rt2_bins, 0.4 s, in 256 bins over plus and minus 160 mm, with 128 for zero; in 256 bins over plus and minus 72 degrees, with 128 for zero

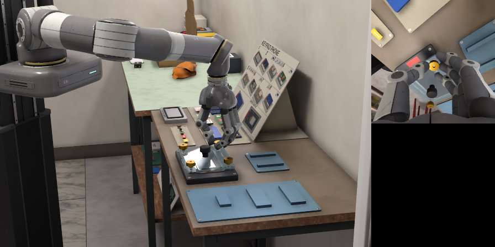R 516 244 861, 0 -1 -100, 100 4 0, 21, tips 0 -21 175, 30 15 176, 0 24 178, -30 15 176. Camera 1349 -1352 1523, -48 81 -32, 86 50 -2

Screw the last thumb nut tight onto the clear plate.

0 128 128 127 129 127 48 244 128 125 130 128 129 129 128 131 129 128 130 129
